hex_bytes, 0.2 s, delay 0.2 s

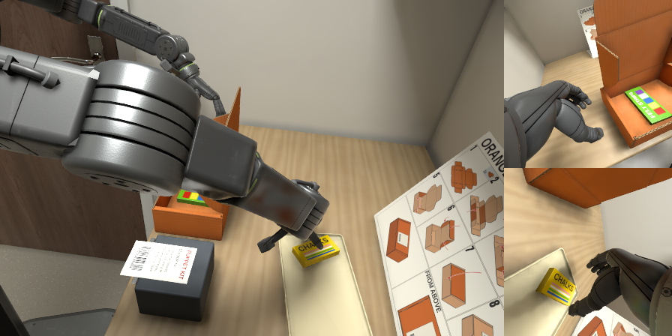R 155 513 492, 52 85 12, -22 0 98, 70, tips 12 -2 105, 18 81 105, 3 80 106, -10 81 102, -23 81 89. L -89 472 806, -3 91 -42, -100 0 8, 46, tips 13 -10 104, 17 -68 105, 3 -69 105, -10 -69 102, -24 -70 92. Base. Camera 1442, 4 60 80, 100 -7 0

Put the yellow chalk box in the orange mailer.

8787D18F77F47F97D73468018178018008008007FF7F27FA8008008008008008008008008008008008006E9800800800800800800800800800800800800800800800800800800
